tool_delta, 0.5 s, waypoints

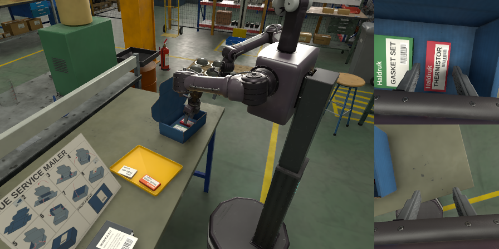R 208 745 1385, -19 98 12, 56 0 83, 56. L 32 838 1245, -19 97 12, 56 0 83, 57. Base. Camera 1742, 2 58 82, 100 -3 0

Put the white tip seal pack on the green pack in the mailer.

R500499500500500499500 L507411420500500500500 B501499500
